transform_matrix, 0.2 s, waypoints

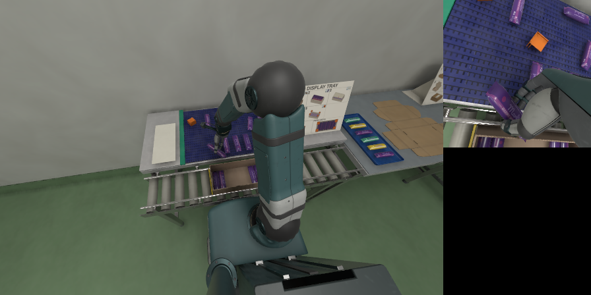R 452 136 940, -46 29 -84, 77 -34 -54, 29, tips 15 23 124, 21 66 125, 5 67 125. Base. Head -7 56. Camera 11 164 1610, 56 -7 -83, -12 -99 0
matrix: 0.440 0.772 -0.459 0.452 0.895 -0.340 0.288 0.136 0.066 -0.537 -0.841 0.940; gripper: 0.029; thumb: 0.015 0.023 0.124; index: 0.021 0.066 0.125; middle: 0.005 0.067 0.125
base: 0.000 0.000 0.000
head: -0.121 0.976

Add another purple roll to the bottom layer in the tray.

matrix: 0.733 0.502 -0.458 0.399 0.677 -0.596 0.431 0.112 -0.057 -0.626 -0.777 0.940; gripper: 0.014; thumb: 0.016 0.039 0.120; index: 0.021 0.054 0.122; middle: 0.004 0.063 0.123
